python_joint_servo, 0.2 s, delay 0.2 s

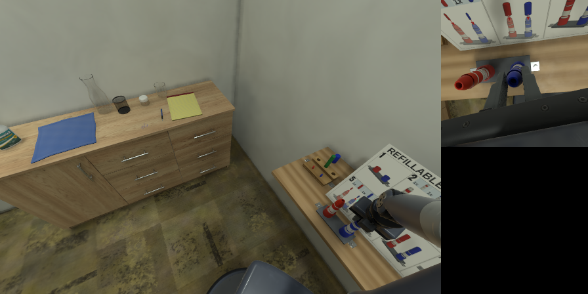R joints 7 24 115 -10 23 -159, 442 -63 122, 29 -10 -95, -34 -94 0, 24. Torso joints 549. Base. Camera 4 199 732, 54 38 -75, 58 -81 0
arm.servo_j([0.126, 0.423, 2.008, -0.166, 0.406, -2.779])
arm.gripper.move(0.024)
torso.move(0.549)
base.move(0.000, 0.000, 0.000)

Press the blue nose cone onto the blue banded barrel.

arm.servo_j([0.126, 0.465, 2.016, -0.188, 0.358, -2.756])
arm.gripper.move(0.000)
